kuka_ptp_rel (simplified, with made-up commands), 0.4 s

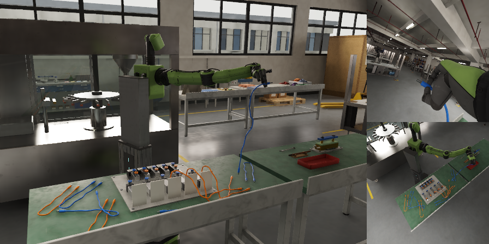R joints 15 92 46 -96 95, 130 -884 1444, -40 -58 -71, -70 -31 65, 0, tips 19 36 106, 19 56 108, 7 45 62, -10 43 55. Torso joints 895. Base. Camera -1319 -1686 1629, 69 68 -24, 70 -71 1

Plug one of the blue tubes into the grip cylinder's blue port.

PTP_REL {A1 0.04, A2 0.05, A3 -0.18, A4 0.26, A5 -0.08}
GRIP(0.2)
SET_base({forward 18.5, left -0.9, turn_left -5.37})
